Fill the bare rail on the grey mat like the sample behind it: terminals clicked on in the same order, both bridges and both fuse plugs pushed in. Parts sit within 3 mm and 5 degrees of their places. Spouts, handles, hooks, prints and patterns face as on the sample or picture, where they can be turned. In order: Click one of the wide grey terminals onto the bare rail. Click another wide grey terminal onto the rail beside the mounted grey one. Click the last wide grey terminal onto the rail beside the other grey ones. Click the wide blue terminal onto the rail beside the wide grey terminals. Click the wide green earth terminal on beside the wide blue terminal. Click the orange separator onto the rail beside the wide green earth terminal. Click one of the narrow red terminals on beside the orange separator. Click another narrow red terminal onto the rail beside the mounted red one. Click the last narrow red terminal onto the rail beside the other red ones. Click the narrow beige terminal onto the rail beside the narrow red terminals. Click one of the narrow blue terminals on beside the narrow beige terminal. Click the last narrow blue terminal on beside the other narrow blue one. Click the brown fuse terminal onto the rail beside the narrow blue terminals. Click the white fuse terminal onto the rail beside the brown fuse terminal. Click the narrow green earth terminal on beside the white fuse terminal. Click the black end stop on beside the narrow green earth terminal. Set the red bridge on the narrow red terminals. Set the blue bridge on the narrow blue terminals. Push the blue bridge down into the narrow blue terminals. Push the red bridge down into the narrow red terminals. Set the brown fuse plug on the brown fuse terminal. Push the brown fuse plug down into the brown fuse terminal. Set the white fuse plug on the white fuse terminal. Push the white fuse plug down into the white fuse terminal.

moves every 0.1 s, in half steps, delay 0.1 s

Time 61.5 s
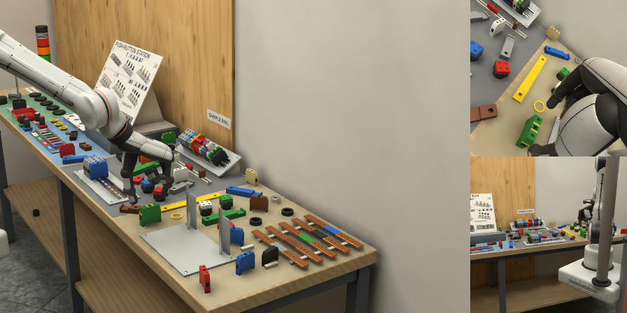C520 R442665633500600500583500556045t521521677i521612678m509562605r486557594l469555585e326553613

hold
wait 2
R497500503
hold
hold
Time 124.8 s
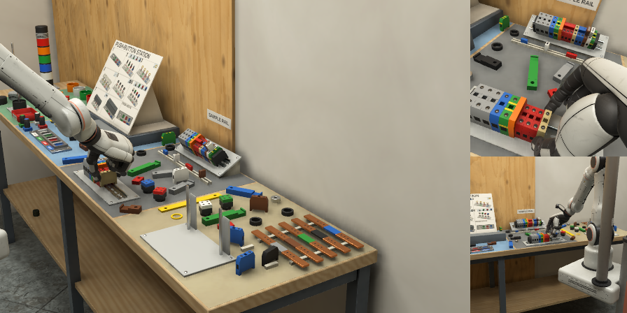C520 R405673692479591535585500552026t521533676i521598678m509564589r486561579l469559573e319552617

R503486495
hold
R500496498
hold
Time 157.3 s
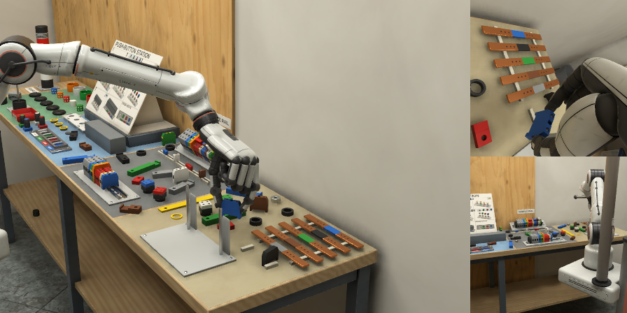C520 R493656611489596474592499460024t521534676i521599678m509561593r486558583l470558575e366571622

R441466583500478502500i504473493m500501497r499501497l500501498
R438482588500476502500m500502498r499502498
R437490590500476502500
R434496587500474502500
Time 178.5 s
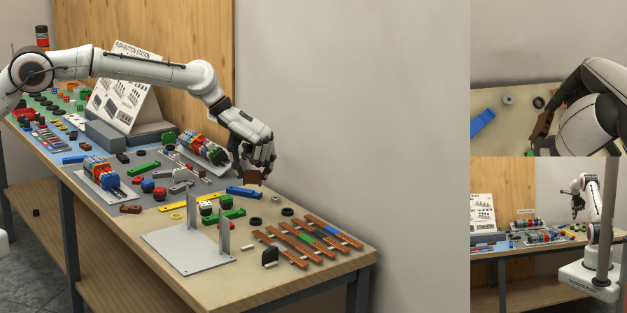C520 R506654653501600500598499481026t521533677i521598678m509562591r486558581l469559574e370576629

R398480529500480502500
R394490530500478502500
R394498528498476502500m500500499r499502499
R394498528498476502500
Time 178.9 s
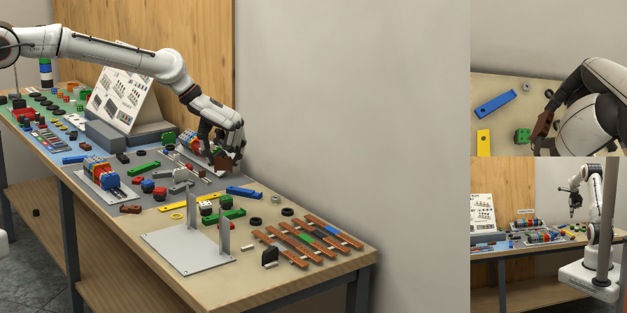C520 R484651659501600500600499497026t521533677i521598678m509564590r486560580l469560572e352563626

R396498528501476504500
R396498528501474504500
R394498530501474504500
R396498530501474504500
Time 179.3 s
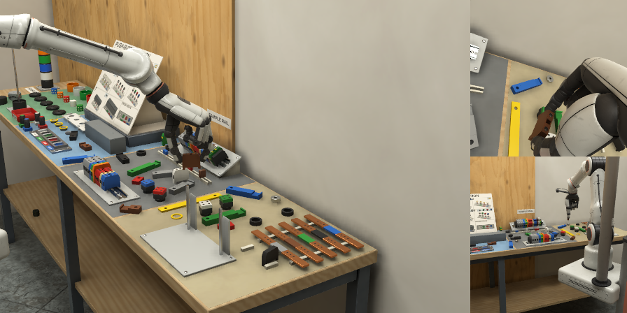C520 R462651665501600499599499515026t521533677i521598678m509564589r485561579l469560572e335555622

R396500530501474504500
R396500528501476504500
R396500530500476502500
R396502530500478502500
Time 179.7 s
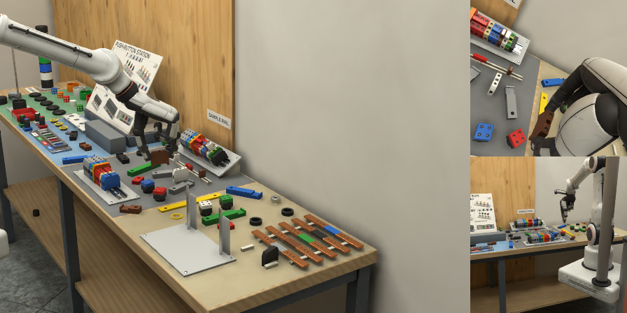C520 R440651672501600499594499533026t521533677i521598678m509564589r485561579l469560572e319552617

R396512532501478504500
R402524530501480504500
R414544530501482504500
R432560528501484504500
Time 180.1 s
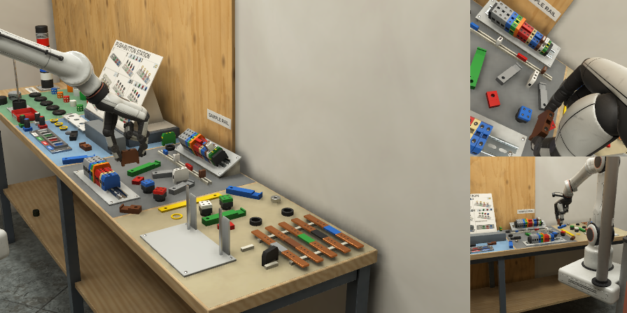C520 R419654678502600499588499547026t521533677i521598678m509564589r485561579l469560572e308552612

R456568522
R477562516501496504500
R490548510
R493532506
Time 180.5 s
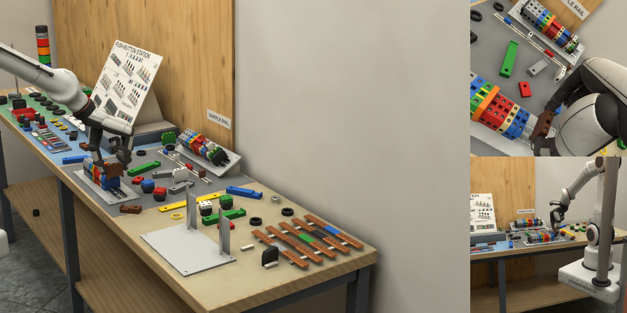C520 R410669683500600499585501553026t521533677i521598678m509564589r485561579l469560572e311552614

R497514503
hold
hold
hold
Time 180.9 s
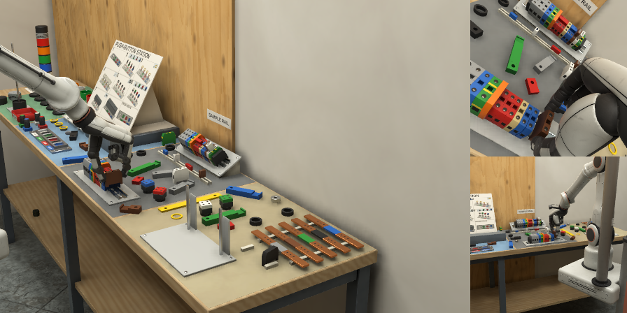C520 R410671683500600499585501553026t521533677i521598678m509564589r485561579l469560572e312552614

hold
hold
R502500500
Rt501528492
R502500500
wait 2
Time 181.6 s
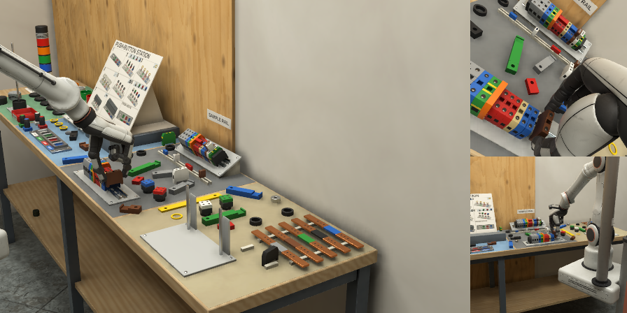C520 R411671683499600499585501553026t520534676i521599678m509564589r485561579l469560572e313552615

R497504503
R493508506502498500500
R493512506502498502500
R495514503
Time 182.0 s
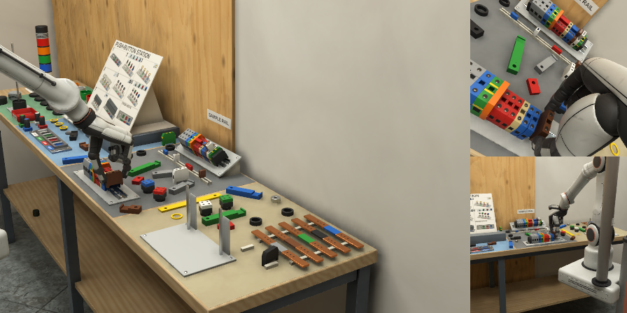C520 R410673684499600500584501554026t520534676i521599678m509564589r485561579l469560572e313552615

R497512503
R497512503
R497512503
R498516500
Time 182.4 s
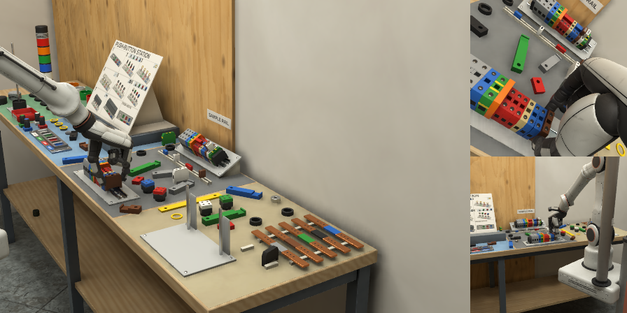C520 R409675685499600500584501554026t520534676i521599678m509564589r485561579l469560572e315552616

R498516500
R498522498
R498522498
R498520498500500502500t504527494
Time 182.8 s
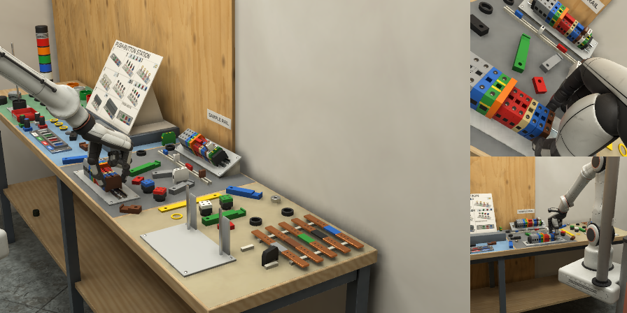C520 R409676685500600501584500554026t519534676i521598678m509564589r485561579l469560572e315552617

hold
hold
R498524498t504532492i505469491
R498526498t505537489i506464488
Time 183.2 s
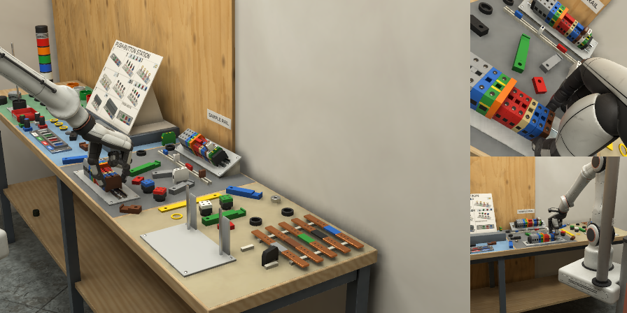C520 R409676685499600501584500554026t519533676i521598678m509564589r485561579l469560572e316552617

R496528499t505538488i506464487
R496532499t505539488i506463487
hold
hold
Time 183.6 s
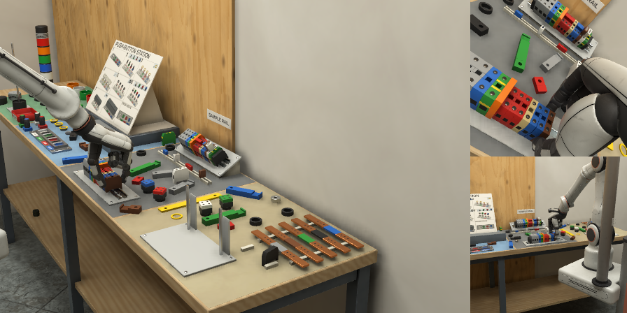C520 R409677685499600501584500554026t519533676i521597677m509564589r485561579l469560572e316552617

hold
R495512497t505538489i506466489
R497498497t505535491i506468490
R497494497t504533492i505470491
R498494498t504531492i504470491
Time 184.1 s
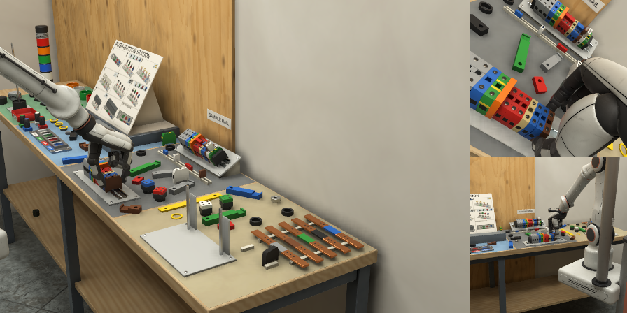C520 R409676685499600501584501554026t520533676i522598678m509564589r485561579l469560572e315552616

R498494498t503529492i503471491
hold
Rt503528493i504472492
hold
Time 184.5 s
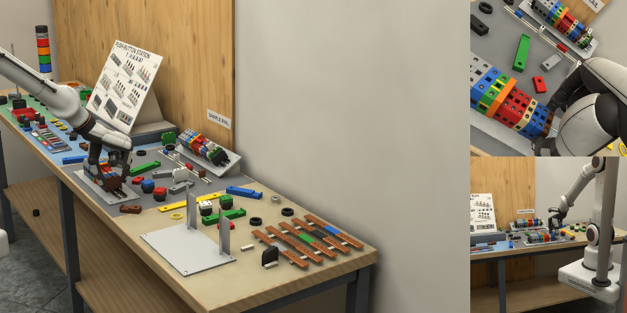C520 R409676685499600501584501554026t520534676i521598678m509564589r485561579l469560572e315552616

Rt502521495i503479495
R500498498t501507499i501493499
Rt500499500i499500500
R500484498t500499500i500501500
R502468500t500498500i500501500
R511446504t500498500i500501500
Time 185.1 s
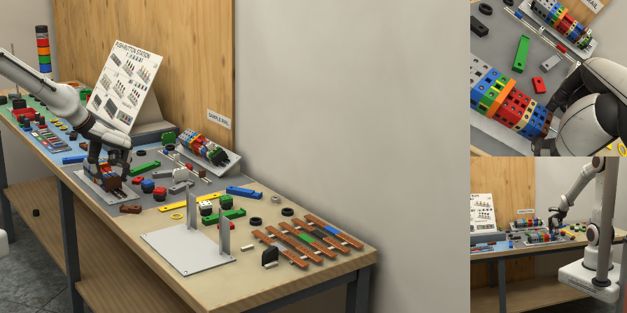C520 R409671685499600501584500554029t520532677i521601678m509564589r485561579l469560572e313552615

R525438511t500494500i500505500m500499503r500499502l500499502
R552444521t501492500i500508500m500499508l500500504
R577458530498502500500m500497510r500497508l500498505
R590476537m500498510r500498505l501497508
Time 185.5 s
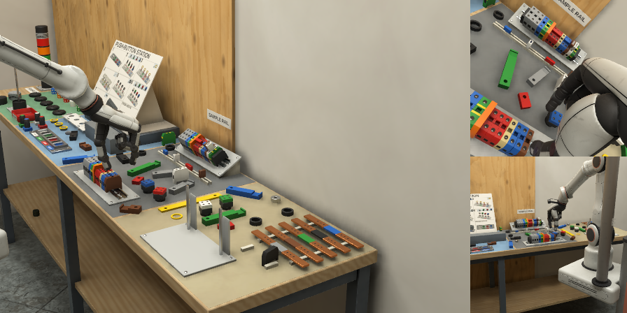C520 R422660690499600500585501553039t521524677i521608678m509561598r486558585l468558577e317552618

R593488538500502498500m500500508r501496506
R592498536m500501506r501498505l501500504
R592500536501504496500l501500502
R588504537r500500503l501500502
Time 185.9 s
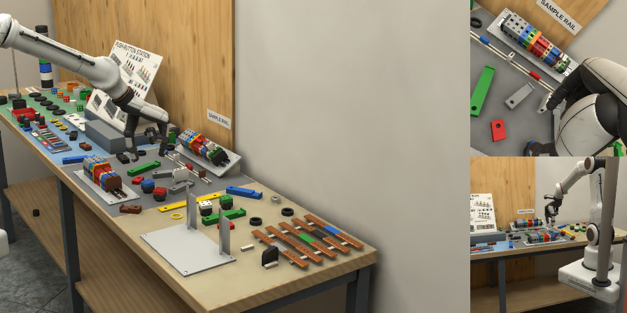C520 R443660698499600499586502551041t521523677i521609678m509562605r487556591l469556582e334556627

R582506535r499501502
R568510528r499501502l500499502
R554514521501502496500r500501502
R532518513
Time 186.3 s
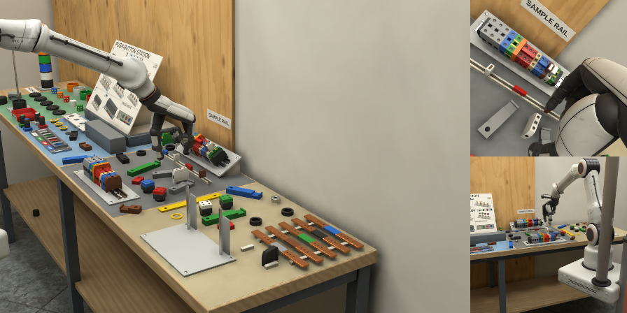C520 R456662703499600499586501551041t521523677i521609678m509562605r486557593l469556585e347562635

R513520505l501500500
R502512500
hold
hold
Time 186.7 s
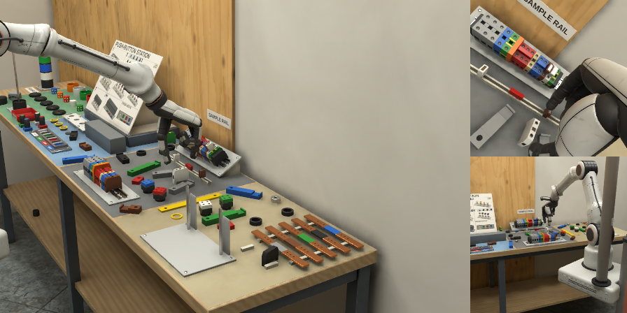C520 R458665704500600499586500551041t521523677i521609678m509562605r486557593l470556585e349563636

hold
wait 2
R498498500
hold
hold
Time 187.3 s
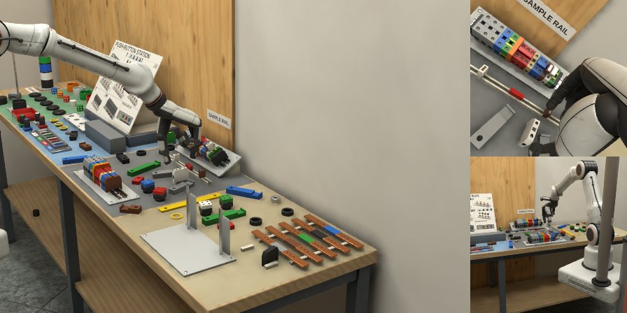C520 R458665705500600500586500550041t521523677i521609678m509562605r486557593l470556585e349563636

R498496498
hold
R498500498
R498508498
R497518497
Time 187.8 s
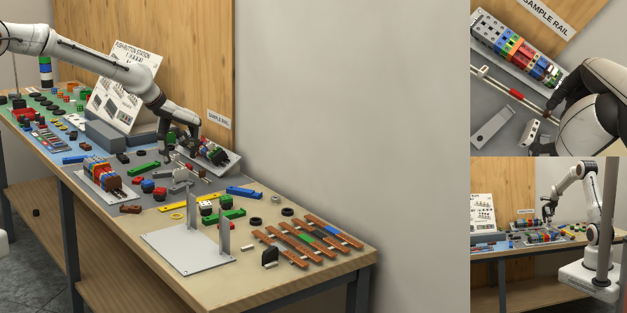C520 R458665705500600500586500550041t521523677i521609678m509562605r486557593l470556585e349563636

R497528497502498502500
R495532497
R498532498
R498532498
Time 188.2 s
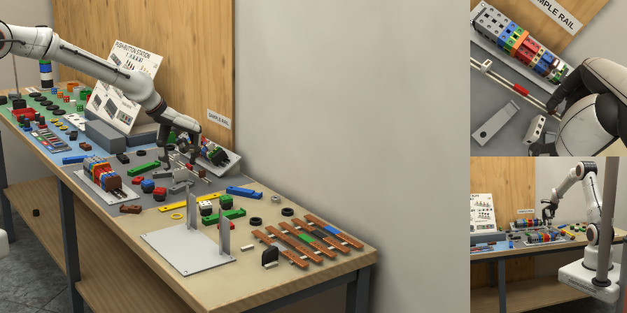C520 R457671704500600500586500551041t521523677i521609678m509562605r486557593l470556585e351564637

R500526498
R498518498
R498506498
hold
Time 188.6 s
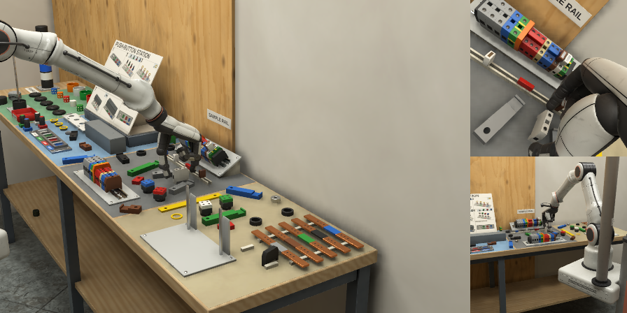C520 R457677704500600501586500551041t521523677i521609678m509562605r486557593l470556585e352565637

hold
Rt500504500i500496500
Rt500506500i500494500
hold
Rt500505500i500494500
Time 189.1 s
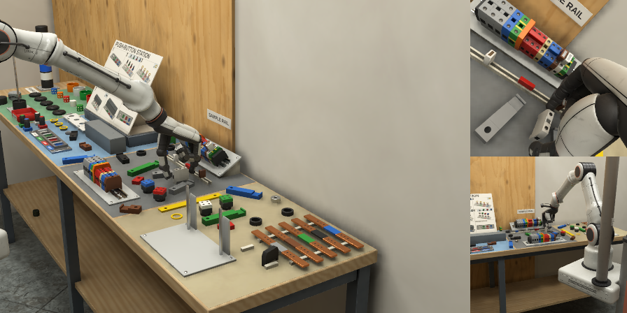C520 R457677704500600501586500551035t521527677i521605678m509562605r486557593l470556585e352565637

Rt500505500i500494500
Ri500494500
Rt500504500i500493500
Rt501505499i501493498
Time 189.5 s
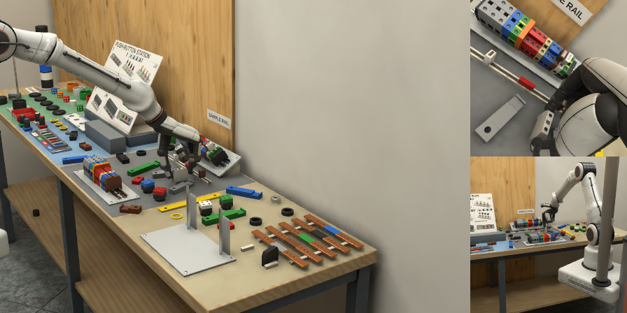C520 R457677704500600501586500551028t521531677i521600679m509562605r486557593l470556585e352565637

Rt501516497i502484496m500500496r499501497l500501497
Rt503526494i504475493r500500496l501500496
R500496498t503528493i504474493m500500495r500500496l501501496
R500482498t503529492i504473492m500500495r500500496l501501496
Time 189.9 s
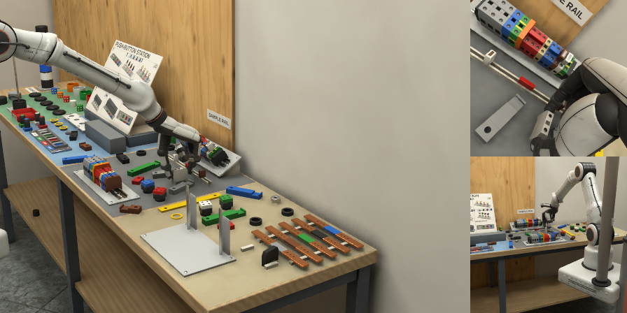C520 R457677704500600500586500551026t521532677i522597678m509562601r486557590l470556582e352565637

R498466498t502528493r500500496
R493442497m500500496r500501496l500501497
R486426493i503472492m500500496r500501496l500501497
R466420479
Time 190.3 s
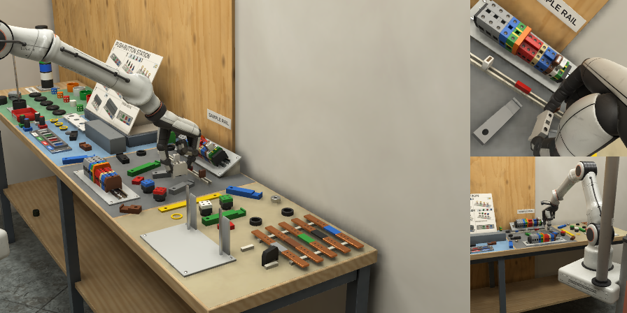C520 R456668704500600501586500551026t521533676i522598678m509562596r486558586l470558578e348562635

R447428465498498500500m500500496r499501496l500501497
R428448455m500501496l500501497
R417468449
R414486446498498502500m500502498r500502498l500501498
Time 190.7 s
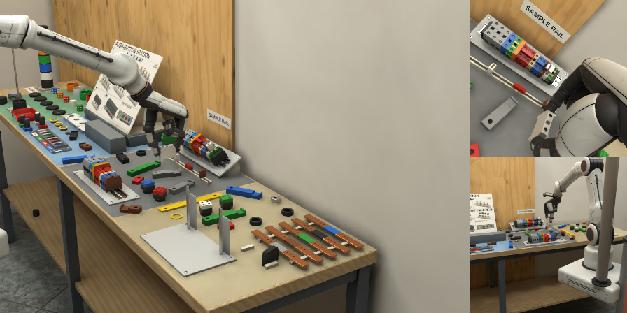C520 R444655696501600500586499552026t521533677i521597678m510562591r486558581l469559574e332555625

R412496446
R410508447
R410516449497498503500
R418532457
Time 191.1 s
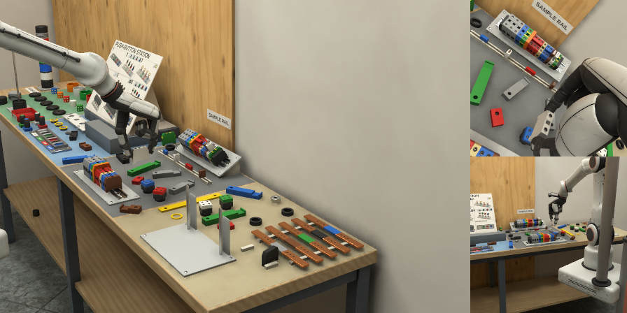C520 R425655685501600500585499552027t521533677i521597678m509564590r486560580l469560573e314552616

R429548469
R452558486
R473558498
R488546503
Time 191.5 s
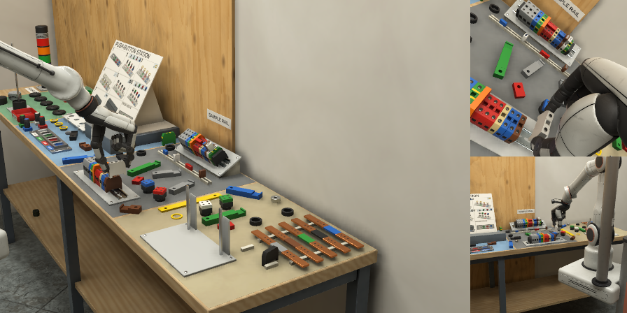C520 R412665680500600499585500553027t521533677i521597678m509564590r486560580l469560573e310552613

R493530504
R497512503
hold
hold
